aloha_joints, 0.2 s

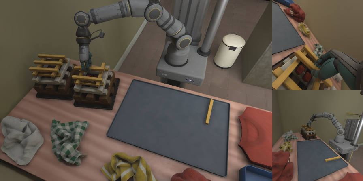R joints 55 35 -3 61 38 72 -77, 434 -374 203, 0 0 -100, 98 20 0, 11, tips 12 27 104, 17 50 105, 4 51 105. Torso joints 536. Base. Camera 904 56 790, -56 -23 -80, -34 94 -3
[0.954, 0.615, -0.047, 1.069, 0.662, 1.258, -1.340, 0.13, 0.012, 0.027, 0.104, 0.017, 0.050, 0.105, 0.004, 0.051, 0.105, 0.536, 0.000, 0.000, 0.000]

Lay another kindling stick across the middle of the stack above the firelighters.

[0.954, 0.614, -0.046, 1.091, 0.665, 1.238, -1.350, 0.00, 0.015, 0.047, 0.096, 0.017, 0.036, 0.100, 0.003, 0.046, 0.103, 0.536, 0.000, 0.000, 0.000]
